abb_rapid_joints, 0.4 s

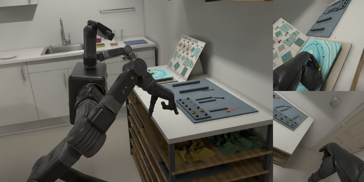R joints 129 91 -82 135 92 -92 44, 338 -337 186, 0 0 -100, 100 0 0, 65, tips 15 -9 124, 15 99 126, 7 44 74, -10 40 66, -21 39 60. L joints 96 105 -88 80 119 -67 -53, 336 640 35, 0 0 -100, -93 37 0, 6, tips 17 -31 107, 18 -60 108, 6 -45 63, -10 -43 56, -22 -42 51. Torso joints 209. Base. Camera 181 -1267 645, 5 93 -36, 99 -9 -7
T_ROB_R: MoveAbsJ [129.2,90.7,-82.2,135.0,92.3,-91.9,44.5], vmax, fine, tool0;
T_ROB_R: g_MoveTo 64.9;
T_ROB_R: Set_thumb [15.4,-8.8,124.1];
T_ROB_R: Set_index [15.0,98.5,125.9];
T_ROB_R: Set_middle [6.5,43.6,74.4];
T_ROB_R: Set_ring [-9.6,40.3,65.7];
T_ROB_R: Set_little [-21.4,39.3,59.6];
T_ROB_L: MoveAbsJ [95.7,105.1,-87.7,79.7,119.1,-66.5,-53.0], vmax, fine, tool0;
T_ROB_L: g_MoveTo 5.9;
T_ROB_L: Set_thumb [17.2,-31.5,106.7];
T_ROB_L: Set_index [18.0,-60.1,108.0];
T_ROB_L: Set_middle [6.3,-44.6,63.1];
T_ROB_L: Set_ring [-10.0,-43.2,55.6];
T_ROB_L: Set_little [-21.9,-42.2,50.7];
Set_torso [209.4];
Set_base [0.0,0.0,0.0];

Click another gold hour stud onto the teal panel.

T_ROB_R: g_MoveTo 64.6;
T_ROB_R: Set_thumb [15.3,-8.9,124.3];
T_ROB_R: Set_index [14.9,102.5,125.0];
T_ROB_R: Set_middle [6.6,43.7,73.7];
T_ROB_R: Set_ring [-9.7,40.3,65.1];
T_ROB_R: Set_little [-21.2,39.4,59.6];
T_ROB_L: MoveAbsJ [95.6,105.0,-87.7,79.7,119.1,-66.3,-52.9], vmax, fine, tool0;
T_ROB_L: g_MoveTo 3.4;
T_ROB_L: Set_index [18.6,-59.1,107.6];
T_ROB_L: Set_ring [-10.1,-43.5,55.5];
T_ROB_L: Set_little [-21.1,-41.4,51.2];
Set_base [0.0,-0.1,0.0];
